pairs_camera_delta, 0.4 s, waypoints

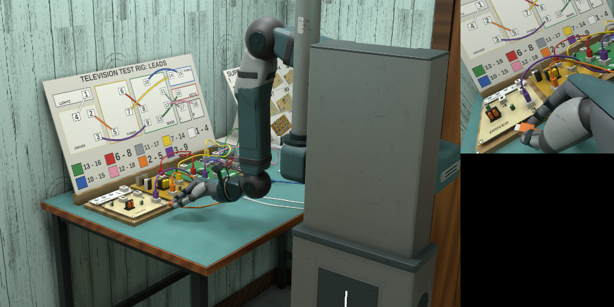R -143 128 1704, -87 49 0, -17 -30 94, 3, tips 15 34 125, 16 58 127, 7 45 63. Base. Camera 698, 0 -95 -31

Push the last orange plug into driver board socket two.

position x=+14 y=-54 z=+42 rotation rx=+2.0 ry=+5.1 rz=-11.7 grip=-3 thumb thumb_x=+2 thumb_y=+12 thumb_z=-3 index index_x=+2 index_y=-12 index_z=-4 middle middle_x=+0 middle_y=+0 middle_z=+0
